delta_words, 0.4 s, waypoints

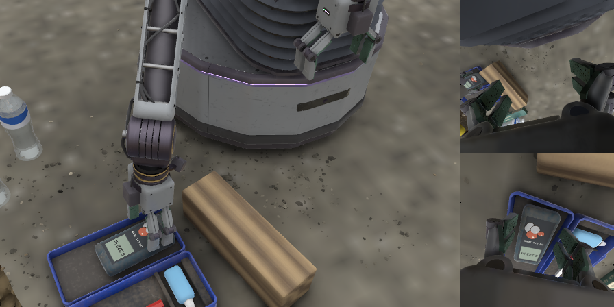R -126 791 500, -8 99 -12, 54 -6 -84, 79. L 211 520 688, 0 100 0, 90 0 43, 112. Camera 853, 3 75 66, 100 -4 0

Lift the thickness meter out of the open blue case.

R right 5 down 30 away 3 tipaway 0 L right 0 tipaway 0
